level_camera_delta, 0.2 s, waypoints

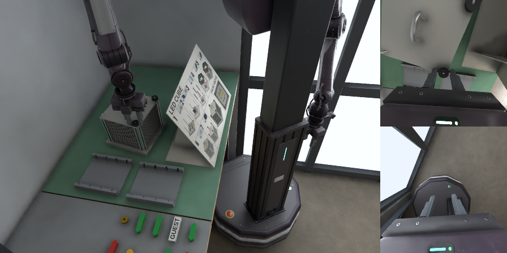R 492 1132 948, 0 100 0, 38 0 -93, 40. L -258 734 748, 0 100 0, 99 0 -14, 33. Base. Camera 1724, -6 72 69, 100 8 0

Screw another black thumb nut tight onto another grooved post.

R500500500500500500500 L500500500500444500500 B500500500
